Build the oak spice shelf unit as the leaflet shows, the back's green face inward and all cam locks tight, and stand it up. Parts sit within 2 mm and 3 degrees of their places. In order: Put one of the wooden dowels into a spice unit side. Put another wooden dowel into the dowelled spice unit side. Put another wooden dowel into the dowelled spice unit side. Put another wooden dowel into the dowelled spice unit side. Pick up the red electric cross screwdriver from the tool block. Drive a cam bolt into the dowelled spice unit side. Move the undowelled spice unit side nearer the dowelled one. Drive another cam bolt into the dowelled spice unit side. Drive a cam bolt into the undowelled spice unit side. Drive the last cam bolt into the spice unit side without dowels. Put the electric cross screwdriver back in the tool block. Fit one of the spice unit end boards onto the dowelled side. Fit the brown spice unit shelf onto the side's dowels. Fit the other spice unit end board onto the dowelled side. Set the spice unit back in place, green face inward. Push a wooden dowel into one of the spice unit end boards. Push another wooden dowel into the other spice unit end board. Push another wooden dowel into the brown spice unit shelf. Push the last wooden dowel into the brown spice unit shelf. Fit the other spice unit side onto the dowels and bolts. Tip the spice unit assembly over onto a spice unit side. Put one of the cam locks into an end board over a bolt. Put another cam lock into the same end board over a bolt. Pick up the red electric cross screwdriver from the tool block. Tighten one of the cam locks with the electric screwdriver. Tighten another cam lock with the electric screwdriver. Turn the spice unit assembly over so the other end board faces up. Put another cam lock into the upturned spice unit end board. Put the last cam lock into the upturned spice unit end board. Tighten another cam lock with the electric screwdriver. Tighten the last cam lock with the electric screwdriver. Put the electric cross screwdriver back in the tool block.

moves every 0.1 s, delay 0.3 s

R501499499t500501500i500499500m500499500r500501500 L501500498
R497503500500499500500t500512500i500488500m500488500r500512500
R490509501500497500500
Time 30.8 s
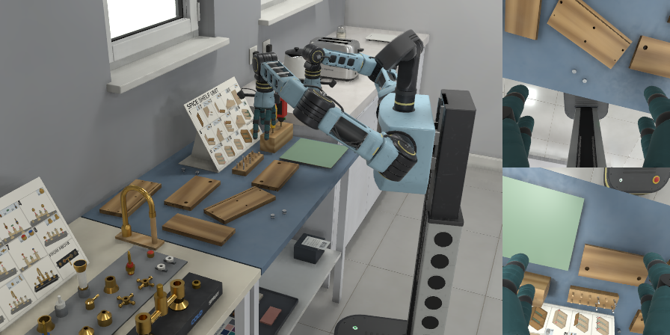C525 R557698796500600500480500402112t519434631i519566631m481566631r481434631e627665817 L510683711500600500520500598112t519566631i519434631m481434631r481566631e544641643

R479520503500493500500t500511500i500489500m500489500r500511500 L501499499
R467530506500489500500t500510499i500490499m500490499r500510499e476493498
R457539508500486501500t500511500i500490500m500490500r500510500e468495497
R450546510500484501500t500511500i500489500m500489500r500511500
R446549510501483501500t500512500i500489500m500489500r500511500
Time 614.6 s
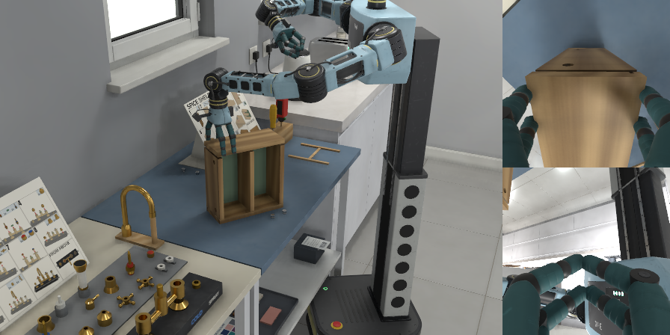C525 R542641795553555435578497562000t519491629i519503626m481506628r481493627e569613883 L474694704503600501453500588104t519559631i519440632m481440632r481560632e544633676

Rt500526483i500465472m500465471r500535472
Rt500520487i500472478m500471477r500529477
Rt500514492i500480486m500479486r500521486
Rt500508497i500489494m500487493r500513493
Rt500501500i500498499m500496499r500504499
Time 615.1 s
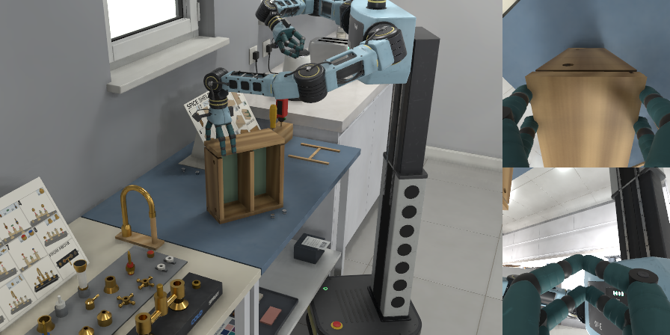C525 R542641795553555435578497562000t519492628i519502626m481505627r481494627e569613883 L474694704503600501453500588104t519559631i519440632m481440632r481560632e544633676

Rt500496502i500506503m500504502r500496502
Rm500504502r500496502
Rt500497501
Rt500506497i500493496m500492496r500508496
Rt500518491i500476485m500475485r500525485
Rt500526483i500465471m500464471r500536471
Rt500520487i500471478m500470477r500530477
Rt500514492i500480486m500478485r500522485
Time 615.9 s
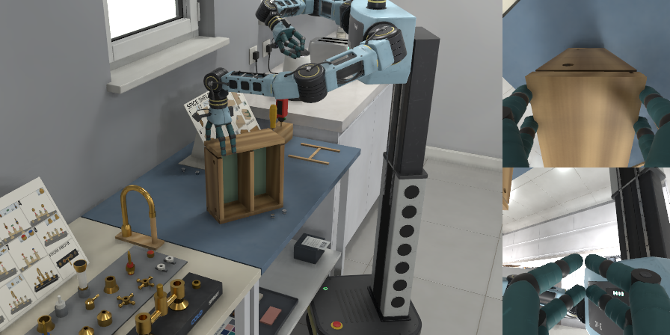C525 R542641795553555435578497562000t519491629i519504627m481506628r481493628e569613883 L474694704503600501453500588104t519559631i519440632m481440632r481560632e544633676

Rt500507497i500488493m500486492r500514492
Rt500501500i500497499m500496498r500505498
Rt500496503i500505503m500504502r500497502
Rt500496501i500505502r500497501
Rt500497501r500497501
Rt500506497i500493496m500491496r500508496
Rt500518491i500476485m500475484r500525485
Rt500527484i500465472m500465471r500535472
Rt500521487i500472478m500471476r500530477
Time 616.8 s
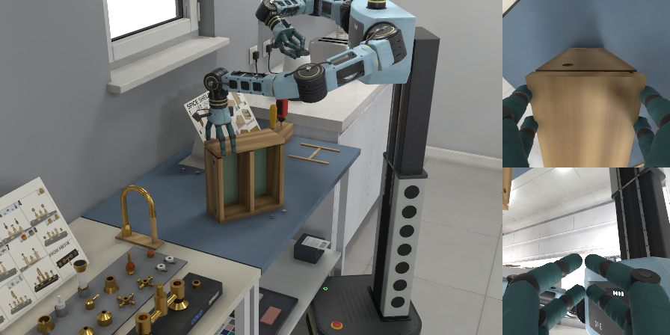C525 R542641795553555435578497562002t519488630i519507628m481508629r481491629e569613883 L474694704503600501453500588104t519559631i519440632m481440632r481560632e544633676

Rt500514492i500480486m500478484r500522485
Rt500508496i500488493m500487492r500513492
Rt500501500i500497499m500496498r500504498
Rt500496502i500505503m500504502r500496502
Ri500505502
Rm500503501r500497501
Rt500510495i500487492m500485492r500514492
Rt500521487i500471479m500470478r500529479
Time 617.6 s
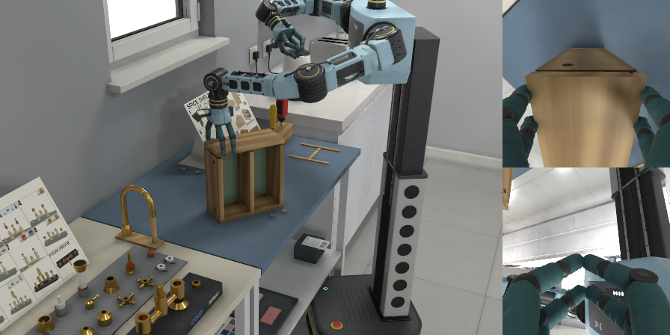C525 R542641795553555435578497562000t519490630i519504628m481507628r481492628e569613883 L474694704503600501453500588104t519559631i519440632m481440632r481560632e544633676

Rt500525483i500467472m500466471r500534472
Rt500517489i500476482m500474480r500526481
Rt500511494i500484489m500482488r500518488
Rt500505498i500492496m500491495r500510495
Rt500498501i500502501m500501500r500500501
Rt500495502i500506503m500504502r500496502
hold
Rt500499501i500502501m500500501r500499500
Rt500513494i500483490m500482490r500518490
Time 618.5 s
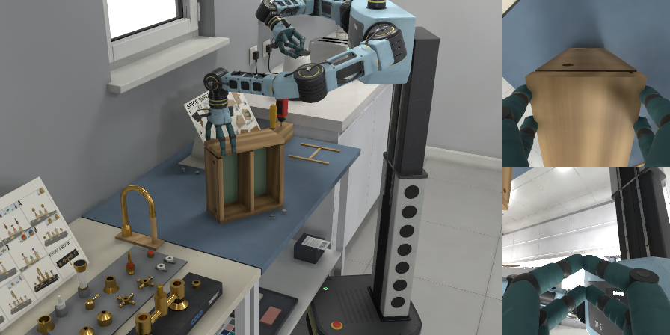C525 R542641795553555435578497562000t519491628i519503626m481505627r481494627e569613883 L474694704503600501453500588104t519559631i519440632m481440632r481560632e544633676

Rt500524486i500469477m500468476r500532477 Lt499458500i501559496m501554497r501457500
Rt500524484i500468473m500467472r500533473
Rt500518489i500476481m500473479r500527480
Rt500511494i500484489m500481487r500518488
Rt500505498i500492496m500490494r500510495
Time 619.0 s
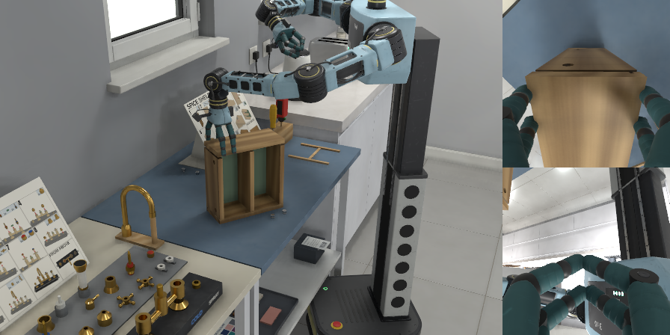C525 R542641795553555435578497562000t519492628i519502626m481505627r481494627e569613883 L474694704503600501453500588104t519559631i519440632m481440632r481560632e544633676

Rt500499501i500501501m500499499r500501500
Rt500495502i500506503m500504502r500496502
Rt500496502r500496502
Rt500499500i500501500m500499499r500500499
Rt500513493i500482489m500481488r500519489
Rt500524485i500468476m500467475r500533476
Rt500524485i500469474m500467473r500533473
Rt500518490i500476482m500473480r500527480
Rt500512494i500484489m500481487r500519487
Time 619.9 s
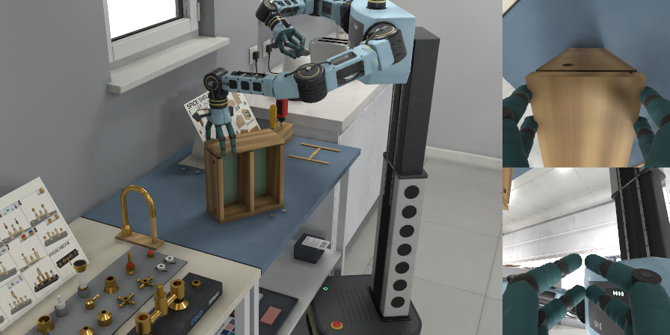C525 R542641795553555435578497562000t519491628i519504627m481506627r481493627e569613883 L474694704503600501453500588104t518559631i519440632m481440632r481560632e544633676

Rt500506498i500492495m500489494r500511494
Rt500499501i500501500m500499499r500501499
Rt500495502i500507503m500504502r500496502
Rt500496502
Rt500501500i500499500m500498499r500502499
Rt500514493i500481489m500480488r500520488
Rt500525485i500467475m500467475r500533475
Ri500471477
Rt500515492i500480486m500477485r500523485
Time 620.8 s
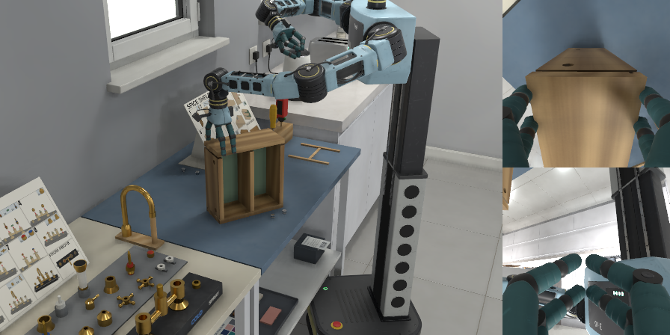C525 R542641795553555435578497562001t519489629i519506627m481507628r481492628e569613883 L474694704503600501453500588104t518559631i519440632m481440632r481560632e544633676

Rt500508496i500489493m500486492r500515492
Rt500502499i500497498m500495497r500506497
Rt500495502i500507503m500504502r500496502
Rm500504502
hold
Rt500506498i500493497m500492496r500508496
Rt500518491i500476485m500475485r500525485
Rt500527483i500465472m500464471r500536472
Rt500520488i500472479m500470477r500530478
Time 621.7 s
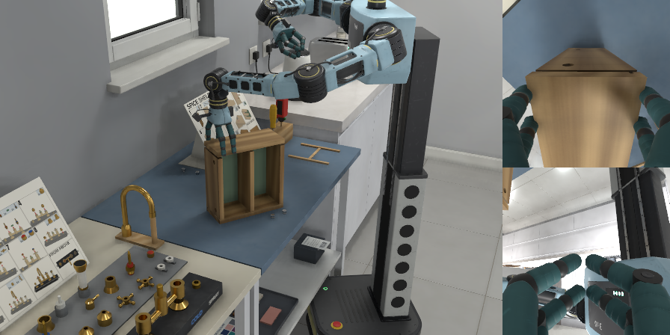C525 R542641795553555435578497562004t519488630i519508628m481508629r481491629e569613883 L474694704503600501453500588104t518559631i519440632m481440632r481560632e544633676

Rt500514492i500481487m500478485r500522485
Rt500507497i500489494m500486492r500514492
Rt500501500i500498499m500496498r500505498
Rt500496502i500506503m500504502r500496502
Rt500496502
hold
Rt500506498i500493497m500491496r500509496
Rt500518490i500476485m500475484r500525484
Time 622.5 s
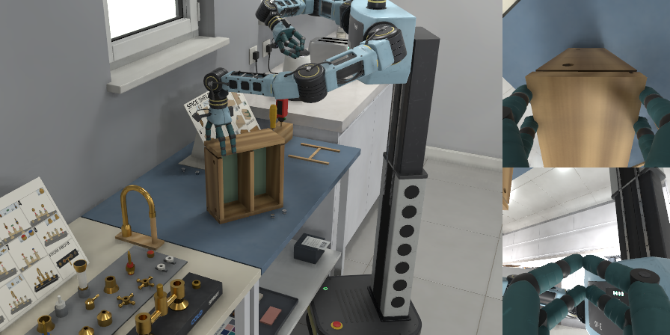C525 R542641795553555435578497562000t519490629i519505627m481507628r481492628e569613883 L474694704503600501453500588104t518559631i519440632m481440632r481560632e544633676

Rt500527483i500465472m500465471r500535471
Rt500520487i500472478m500471476r500530477
Rt500514492i500480486m500479485r500522485
Rt500508496i500488493m500487492r500513492
Rt500501500i500497499m500496498r500504498
Rt500496502i500506502m500504502r500496502
Rt500496502
hold
Rt500509496i500488494m500487493r500513493
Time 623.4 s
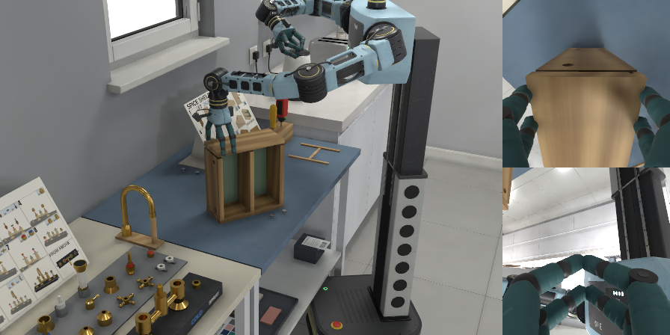C525 R542641795553555435578497562000t519492628i519503626m481505627r481494627e569613883 L474694704503600501453500588104t518559631i519440632m481440632r481560632e544633676

Rt500521488i500472481m500472480r500528480
Rt500526483i500466473m500466471r500534472
Rt500519489i500474481m500473480r500527480
R501500498t500512494i500483489m500481488r500519488
R498503492502497502500t500506497i500491495m500490494r500510494
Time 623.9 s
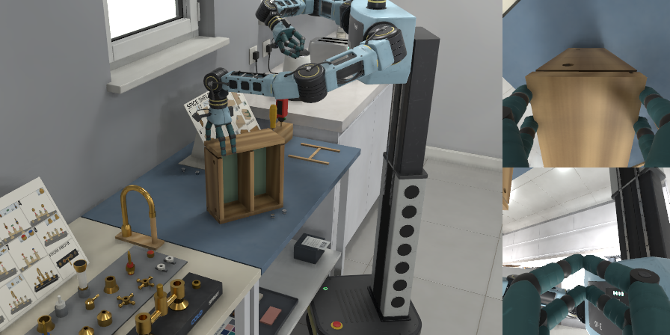C525 R542641795553555435578497562000t519492628i519503626m481505627r481494627e569613883 L474694704503600501453500588104t518559631i519440632m481440632r481560632e544633676

R494508484504494505500t500500501i500500501m500499500r500501500
R488515470507489509500t500496502i500506503m500504502r500496502
R483522458510485513500
R478527447512481516500
R476531441514479519500t500509495i500488493m500487493r500513493
R475532437514478521500t500521488i500472481m500472481r500529481e437494427
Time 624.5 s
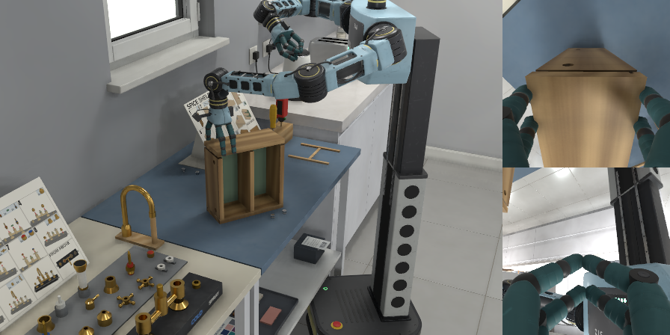C525 R540643791554560441574498567000t519490630i519504627m481506628r481492628e562614880 L474694704503600501453500588104t518559631i519440632m481440632r481560632e544633676

R475533436514477522500t500526483i500465472m500466471r500534472e446491420
R475534436512477523500t500519489i500474481m500473480r500527480
R475534437510478524500t500513494i500482489m500481488r500519488 L502501499
R475534438507478525500t500506497i500491495m500490494r500510494
R475534439505477526500t500500501i500500501m500499500r500501500
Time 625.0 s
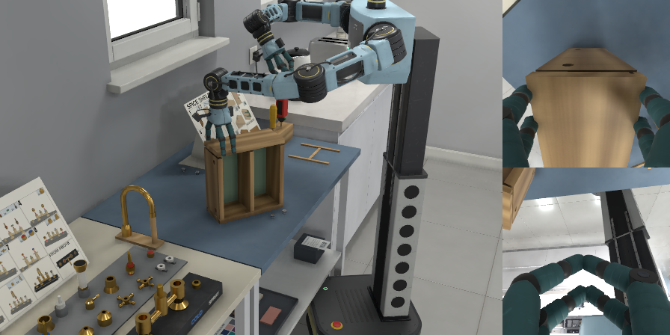C525 R530656768550581471550500586000t519493628i519502626m481504627r481495627e535613853 L474694704503600501453500588104t518559631i519440632m481440632r481560632e544633676

R476534439504477526500t500496502i500505502m500504502r500496502 Lt501457500
R476533440503477526500i500505502r500496502
R479531447502480524500
R483528456502483520500t500509495i500488493m500487493r500513493
R488525470501488515500t500521488i500472481m500471480r500529481
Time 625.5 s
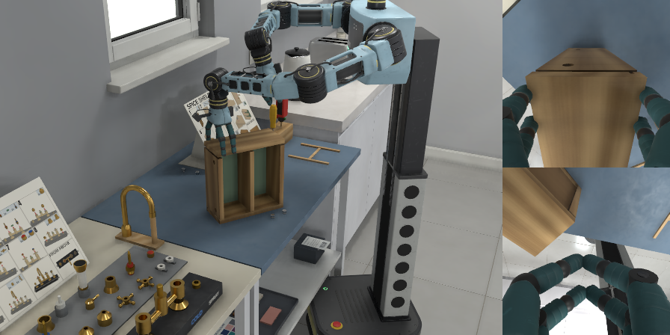C525 R519672742526596494518501598000t519490629i519504628m481506628r481493628e526612819 L474694704503600501453500588104t518559631i519440632m481440632r481560632e544633676

R493523483t500526483i500466472m500466471r500535472
R497522493499497505500t500519489i500474481m500473480r500527480
R499520499t500513494i500482489m500481488r500519488
R500514501t500506498i500491495m500490494r500510494
Rt500500501i500500501m500499500r500501500
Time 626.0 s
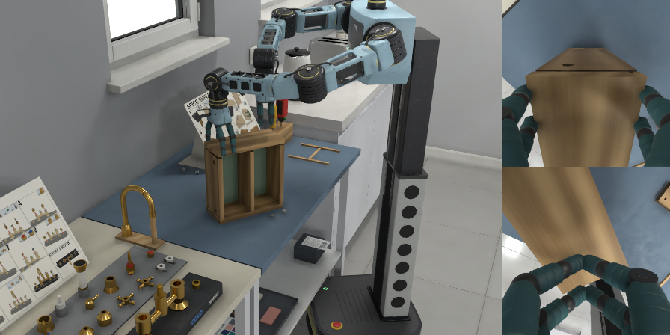C525 R511684725502600501495499600000t519492628i519502626m481504627r481495627e530615798 L474694704503600501453500588104t519559631i519440632m481440632r481560632e544633676

R501502500t500497502i500505502m500504502r500496502
Rt500497501i500505502
hold
Rt500509495i500488493m500487493r500513493
Rt500521489i500472481m500472481r500529481
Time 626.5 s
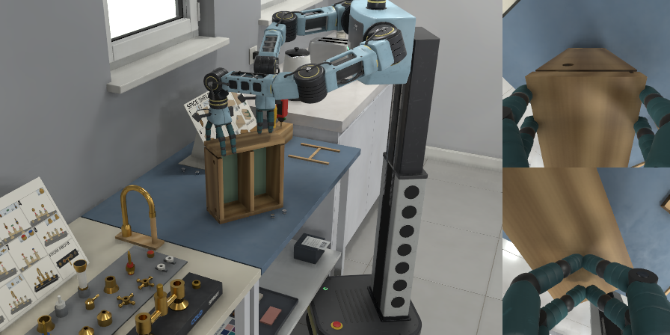C525 R511689725500600500494500600000t519490629i519504628m481506628r481492628e530617797 L474694704503600501453500588104t519559631i519440632m481440632r481560632e545633676

Rt500526484i500466472m500466472r500535472
R501500501t500519489i500474481m500473480r500527480
Rt500512493i500482488m500481487r500519487
Rt500506498i500490495m500489494r500510494
Rt500500501i500499500m500499500r500501500
Rt500496502i500505502m500504502r500496502
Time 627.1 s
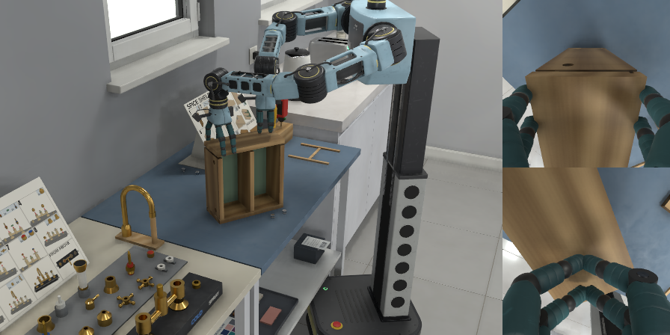C525 R511689725500600500494500600000t519493628i519502626m481504627r481495627e530617797 L474694704503600501453500588104t519559631i519440632m481440632r481560632e544633676

hold
hold
Rt500510495i500486493m500485492r500515492
Rt500522488i500471480m500470479r500530479
Rt500525483i500467472m500466471r500534471
Rt500518489i500475481m500474480r500527480
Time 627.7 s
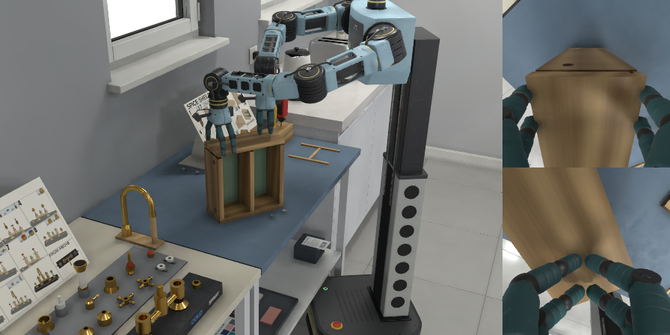C525 R511689725500600500494500600002t519489630i519507628m481508629r481491629e530618797 L474694704503600501453500588104t519559631i519440632m481440632r481560632e544633676

Rt500512494i500484489m500482488r500518488
Rt500505498i500492496m500491495r500510495
Rt500499501i500502501m500501500r500501500
Rt500496502i500506502m500504502r500496502
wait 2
Rt500511494i500484491m500484491r500516491
Rt500522487i500469479m500469478r500531478
Rt500525484i500466473m500466472r500534472
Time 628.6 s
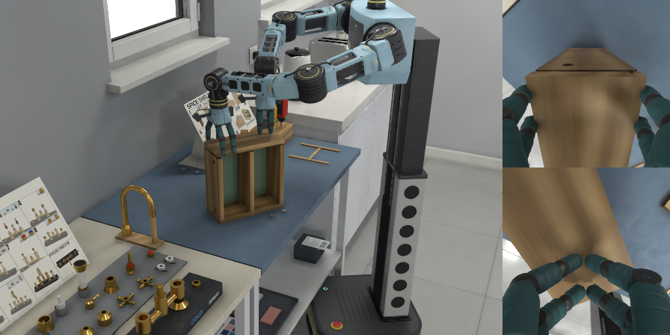C525 R511689725500600500494500600002t519489630i519507628m481508629r481491629e530618797 L474694704503600501453500588104t519559631i519440632m481440632r481560632e544633676

Rt500517490i500476483m500475481r500526481
Rt500511494i500484490m500483489r500518489
Rt500505498i500493496m500492495r500509495
R501502501t500498501i500502501m500501500r500499500 L502503499
R501505501t500496502i500506503m500504502r500496502 L502506499
R501507501 L502508499
R500508500 L502511499501499499500
R500508500t500512494i500485491m500484491r500516491 L502513499
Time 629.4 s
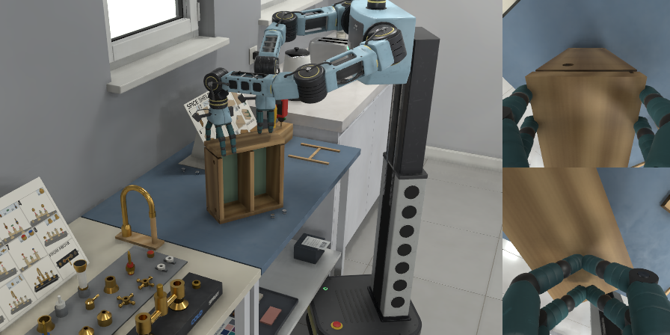C525 R511689725500600500494500600000t519491629i519503626m481506627r481494627e530618797 L474694704503600501453500588104t519559631i519440632m481440632r481560632e544633676

R499508499t500523487i500470478m500469478r500531478 L502515499t500464501i500555497m500555497r500445497
R499509500t500525484i500467472m500466471r500534472 L502517499
R499510500t500523486i500469475m500467473r500533474 L502519499
R499511500t500523486i500469475r500533474 L501519499
R499513500i500468476m500466474r500534475
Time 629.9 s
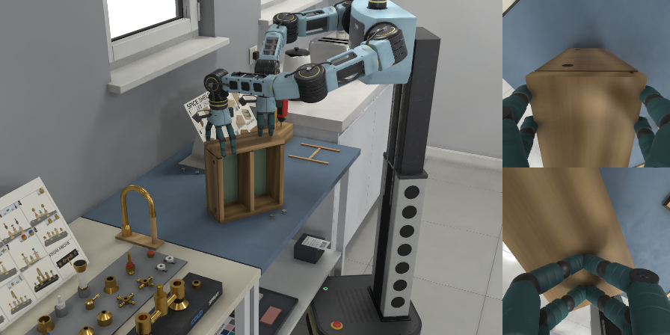C525 R511692725500600500494500600000t519493628i519503626m481505627r481494627e530619797 L474695704503600501453500588104t519560631i519440632m481440632r481560632e544633677

R498513500t500524487
Ri500467475m500465474r500535474 L501517498
Rt500524486
Rt500524486i500466473
Rm500464473r500535473
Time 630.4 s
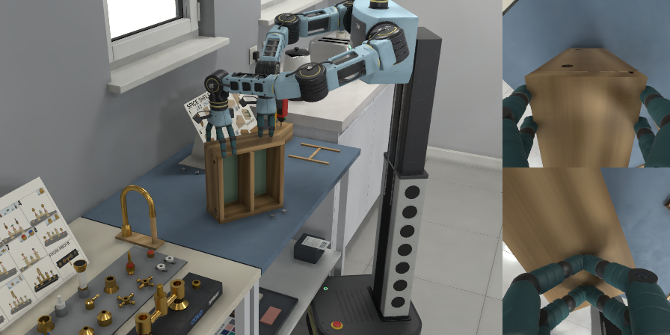C525 R512693725500600499494501600000t519493627i519503627m481504627r481495627e530620796 L474696704502600501453500588104t519559631i519439632m481440632r481560632e544634678

Rr500536473
hold
R498513500t500526485i500465472m500464472
R498514500i500465473r500537472
R498515500
Ri500465472 L500518498
Rm500463471
hold
L500517498
hold
L496502498501500499500
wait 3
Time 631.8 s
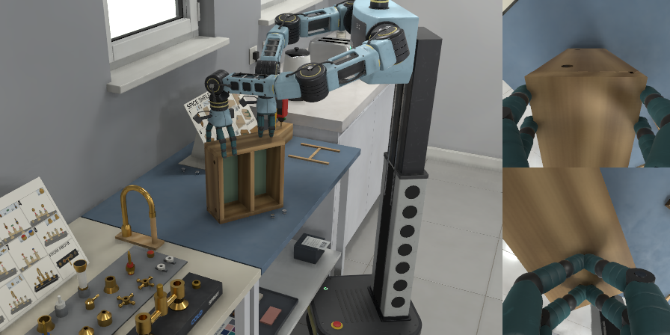C525 R512693725500600499494501600000t519494629i519503628m481504628r481495629e530620796 L475696704502600501453500588104t519559631i519439632m481440632r481560632e544634678

hold
L498501499
Rt500525484m500464471r500536471
Rt500524484i500466471m500465471r500535471
Rt500523484i500467471
Rm500466471r500534471 L498500499
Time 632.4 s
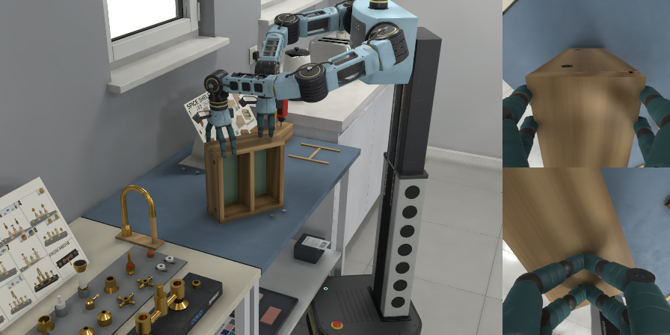C525 R512693725500600499494501600000t519494629i519503628m481504629r481495629e530620796 L474696704503600501453500588104t519559631i519439632m481440632r481560632e544634678

Rt500522484i500468471m500467471r500533471
Rt500521485i500469472r500532472
Rt500520485i500470472m500468471
Rt500521486i500469473m500467473 L498501499500500500500t500473502i500542501m500542501r500458501
Rt500522486i500469474r500533473 Lt500491502i500514503m500514503r500486503
Rt500523487i500468475m500466474r500534474 Lt500501500i500499500m500499500r500501500
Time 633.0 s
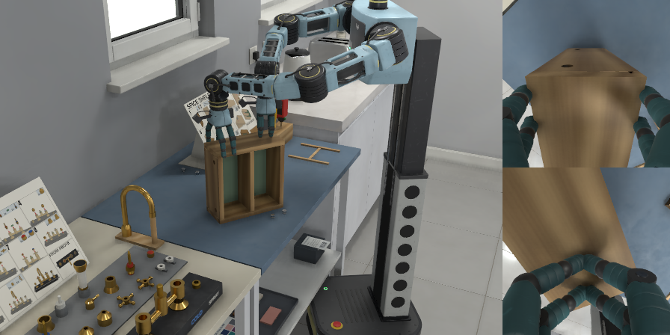C525 R511693725500600499494501600000t519493627i519502627m481504627r481495627e530620796 L474696704503600501453500588104t519559631i519439632m481440632r481560632e544634678

Lt500503500i500497500m500497500r500503500
Rt500524487r500535474 Lt500504500r500503500
Ri500467474m500465474
hold
Rt500524486i500466473m500464473 Lt500502500m500499500r500501500
Rr500535473 L499502500i500499500r500501500
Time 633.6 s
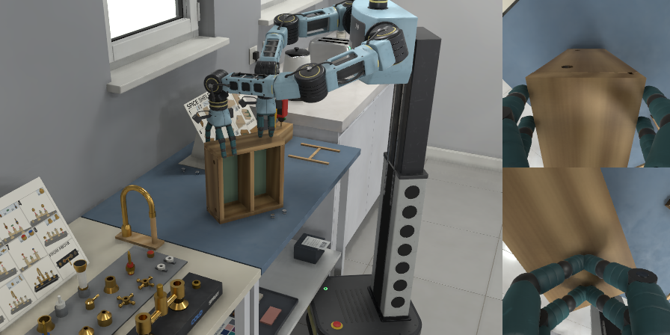C525 R511693725500600499494501600000t518494627i519503627m481504627r481495627e530620796 L474696704502600501453500588112t519564631i519436631m481436631r481563632e544634678

R498509500 L501505499m500498500r500501500
R498504500t500525486i500465473r500536473 L502506499i500499500r500501500
R498498500m500463472 L502497499
R499491500t500525485 L501484499
R500481501i500464471m500463470r500537471 L501477500
R502472501 L502478501
R504471502i500465471m500463469 L504485502
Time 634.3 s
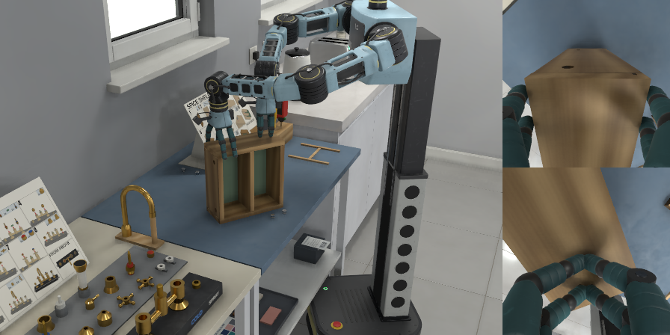C525 R511693725500600500494500600000t518494629i519503628m481504629r481495629e530620797 L474697704503600501453500588112t519566631i519434631m481434631r481566631e544634677

R504478502
R502488502r500537469
hold
hold
Rt500522486i500469476m500467474r500533475 L501500501
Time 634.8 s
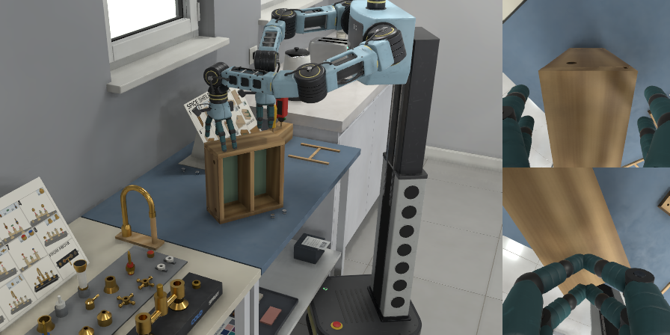C525 R511684725500600500494500600000t518493629i519502629m481504630r481495630e529615798 L474689704502600501453500588112t519566631i519434631m481434631r481566631e545632675

Rt500517491i500477484m500474483r500526483
R502499502t500510495i500485491m500483490r500517490
R502498502t500504499i500494497m500492496r500508496 L502495501
R501497502t500499500i500502500m500500499r500500499 L502489501
R501497501t500499500 L501484501
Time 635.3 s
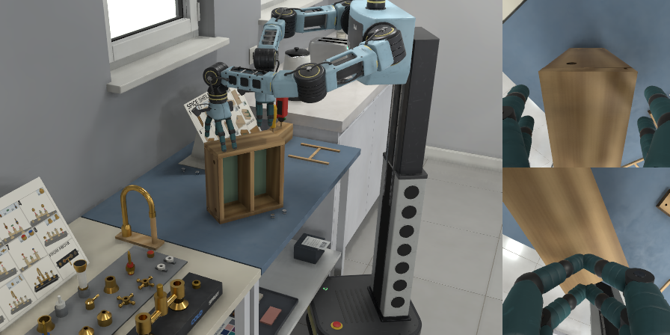C525 R511683725500600500494500600000t518493629i519503629m481504630r481495630e529614798 L474689703503600502453500588112t519566631i519434631m481434631r481566631e545632675

Rr500501499 L501483501
Rt500501499i500498499m500497498r500503498 L502487501
Rt500512493i500482489m500481488r500519488
Rt500522486i500469476m500469475r500532475
hold
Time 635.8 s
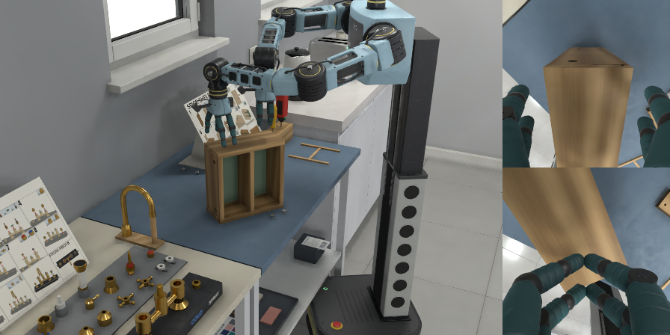C525 R511682725500600500494500600000t518491630i519505629m481506630r481492630e529614798 L474685703503600502453500588112t519566631i519434631m481434631r481566631e544630674

Rt500514492i500479485m500478484r500522485
Rt500507496i500488492m500487491r500513492
Rt500501499i500497498m500496497r500504497
Rt500496502i500504502m500503501r500497501
R502500502i500504501r500497501 L501499503
R502500503i500503501m500502501 L501499504
Rt500506497i500492496m500492496r500507496
Rt500518490i500476485m500476484r500524485
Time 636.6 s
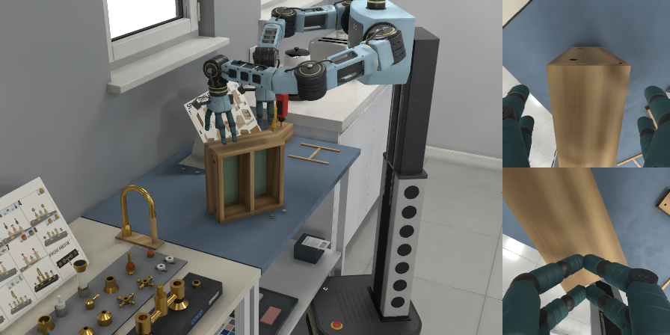C525 R511682725500600500494500600000t518491629i519504628m481506628r481493628e529614798 L474684703503600502453500588112t519566631i519434631m481434631r481566631e544630674

Rt500526483i500465472m500466471r500534472
R501499501t500521487i500471477m500471477r500529477
Rt500514492i500479485m500479485r500521485
Rt500508496i500488492m500488492r500512492
Rt500502499i500497498m500497498r500503498
Rt500496502i500505502m500504502r500496502
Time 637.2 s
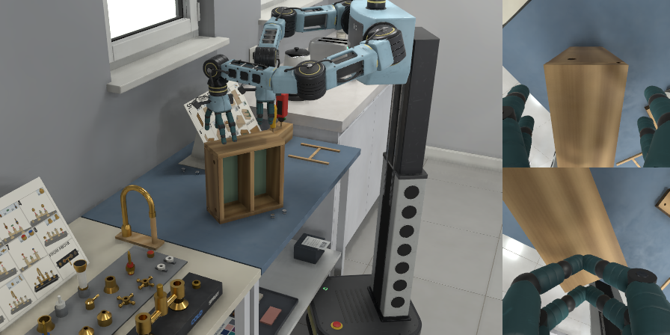C525 R511682725500600500494500600000t518493628i519502627m481504627r481495627e529614799 L474684704503600502453500588112t519566631i519434631m481434631r481566631e544630674

Ri500505502m500504502
hold
Rt500507497i500491496m500490496r500510496 B500501499
Rt500519490i500475484m500474484r500526484 B499504494
Rt500526483i500465471m500465471r500535472 B498510485
Rt500520487i500472478m500471477r500529478 B496516476
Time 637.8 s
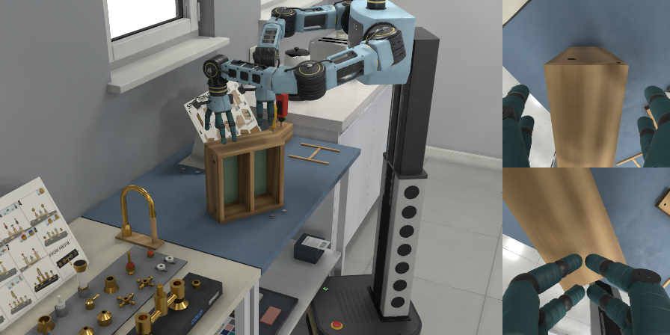C525 R511682725500600500494500600002t518489630i519507629m481508629r481491628e529614799 L474684704503600502453500588112t519566631i519434631m481434631r481566631e544630674

Rt500513492i500480486m500479485r500521486 B495523466
Rt500507497i500489493m500488493r500512493 B494529458
Rt500501500i500498499m500497498r500503498 B494535449
Rt500496502i500505502m500504502r500496502 B493539442
B493544435
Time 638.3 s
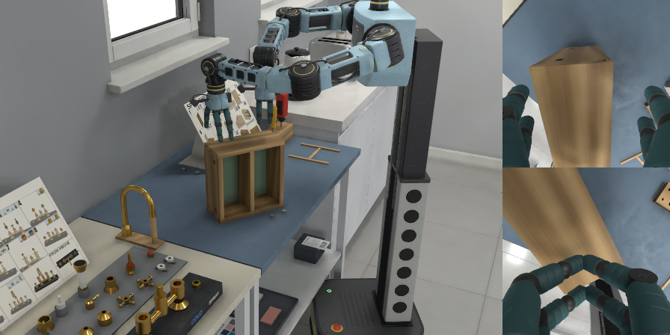C525 R510682727500600500502500600000t518493628i519502627m481504627r481494627e534614798 L472683709503600501460500592112t519566631i519434631m481434631r481566631e540630673

B492548430
Rt501507497i500491496m500490495r500510495 B492551425
Rt501518490i500475484m500474483r500526483 B491553422
Rt500526484i500465472m500465471r500535472 B491555419
Rt500520488i500472478m500471477r500529478 B491556417
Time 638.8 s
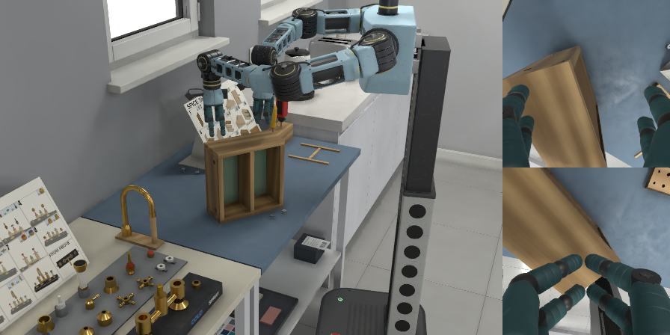C525 R510682730500600500525500597002t518489630i519507628m481508629r481491629e548614794 L468684721503600500483500599112t519566631i519434631m481434631r481566631e527630671

Rt500514492i500480486m500479485r500521486 B491557417
Rt500507497i500489493m500488493r500512493 B491556418
Rt500501500i500498499m500497499r500503499 B492555419
Rt500496502i500505502m500504502r500496502 B492553422
Ri500505502 B492550427
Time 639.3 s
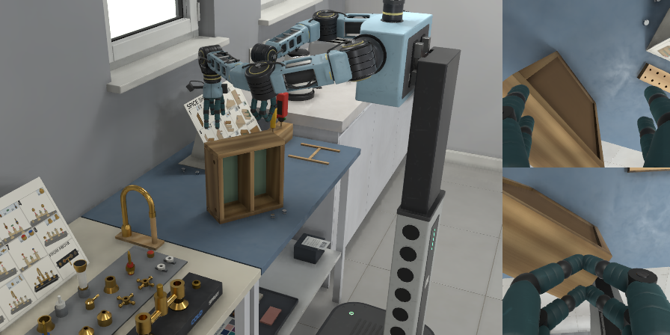C525 R510682733500600500553500585000t519492628i519502627m481504627r481494627e566614784 L468684738503600500513500599112t519566631i519434631m481434631r481566631e509630673

Rr500497501 B492546432
Rt500507497i500491496m500490495r500510495 B493542437
Rt500519490i500474483m500474483r500526483 B493538444
Rt500526483i500465471m500465470r500535471 B494533452
Rt500520488i500472478m500471477r500529478 B495527461
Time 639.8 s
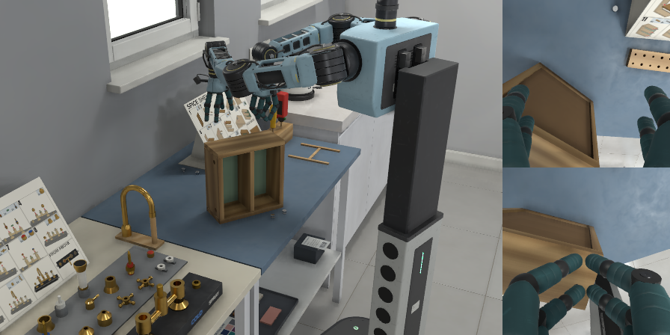C525 R511682737500600500574500567002t519489630i519507629m481508629r481491629e579614770 L471684752503600499539500592112t519566631i519434631m481434631r481566631e493630679

Rt500513493i500480487m500479486r500521487 B496520469
Rt500507497i500489493m500488493r500512493 B497514478
Rt500501500i500498499m500497499r500503499 B498508488
Rt500496502i500505502m500504502r500496502
Rr500496502
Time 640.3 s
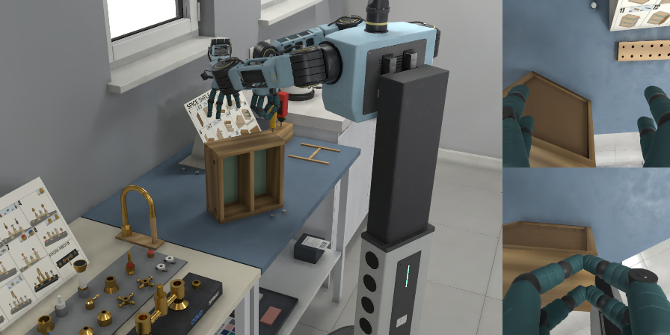C525 R511682739500600500584500555000t519493628i519503627m481504627r481494627e585614761 L475684760503600498553500585112t519566631i519434631m481434631r481566631e485630685

Rt500497501
Rt500509496i500488494m500487493r500513493
Rt500520488i500472481m500472480r500529480
Rt500526483i500466472m500466471r500535471
Rt500519489i500474481m500473480r500527480
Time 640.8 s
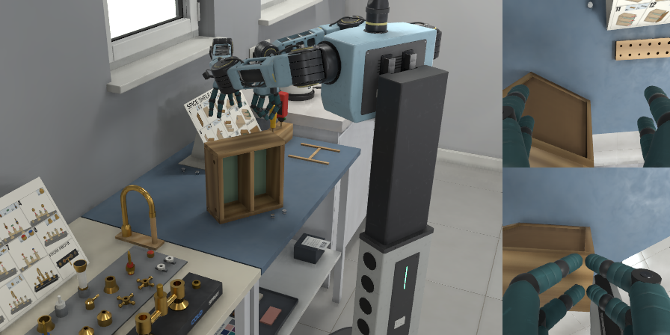C525 R512682739500600500584500554002t519489630i519507628m481508629r481491629e585614759 L476684761503600498554500584112t519566631i519434631m481434631r481566631e484630686

Rt500512494i500482488m500481488r500519488
Rt500506497i500490494m500490494r500510494
Rt500499501i500499500m500499500r500501500
Rt500496502i500505502m500504502r500496502
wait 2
Rt500510495i500486493m500485492r500515492
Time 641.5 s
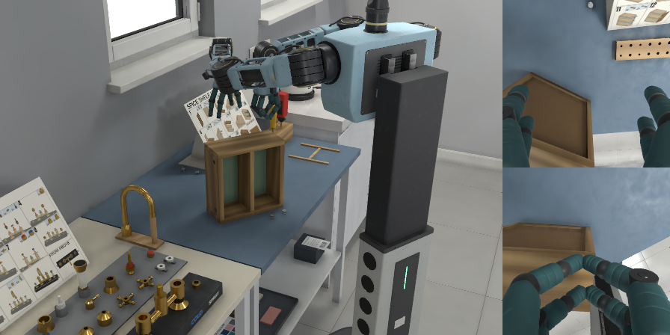C525 R512682739500600500584500554000t519491629i519504627m481506628r481493628e585614759 L476684761503600498554500584112t519566631i519434631m481434631r481566631e484630685

Rt500521488i500471480m500471479r500530480
Rt500525483i500467472m500466471r500534472
Rt500518489i500475481m500474480r500526480
Rt500511494i500484489m500482488r500518488
Rt500505498i500492496m500491495r500509495
Rt500499501i500502501m500500501r500500501
Rt500496502i500506502m500504502r500496502
Ri500505502
Rt500499501i500502501m500501500r500499500
Rt500512494i500483491m500482490r500518490
